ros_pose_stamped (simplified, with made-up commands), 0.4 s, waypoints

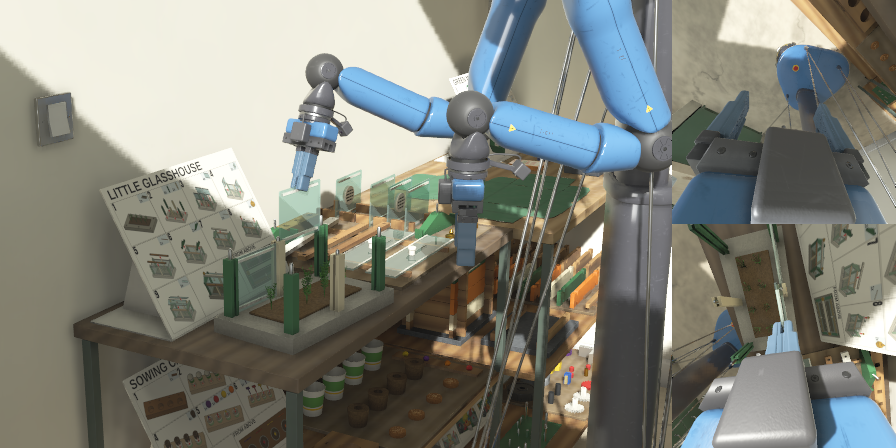R 518 -69 239, 19 31 -93, 86 -51 0, 3. L 211 251 216, 0 0 -100, 0 -100 0, 94. Base. Camera 301 1917 734, 7 -96 -28, -100 -7 1
right_pose: {position: {x: 0.5176, y: -0.0690, z: 0.2387}, orientation: {x: -0.855, y: -0.486, z: -0.160, w: 0.089}}
right_gripper: {position: 0.0030}
left_pose: {position: {x: 0.2114, y: 0.2513, z: 0.2163}, orientation: {x: 1.000, y: -0.001, z: 0.000, w: 0.000}}
left_gripper: {position: 0.0940}
base: {forward: 0.0000, left: 0.0000, turn_left: 0.000}

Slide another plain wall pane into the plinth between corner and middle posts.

right_pose: {position: {x: 0.5174, y: -0.0688, z: 0.1873}, orientation: {x: -0.855, y: -0.486, z: -0.159, w: 0.089}}
right_gripper: {position: 0.0000}
left_pose: {position: {x: 0.2114, y: 0.2512, z: 0.2163}, orientation: {x: 1.000, y: -0.001, z: 0.000, w: 0.000}}
base: {forward: -0.0002, left: 0.0000, turn_left: 0.000}
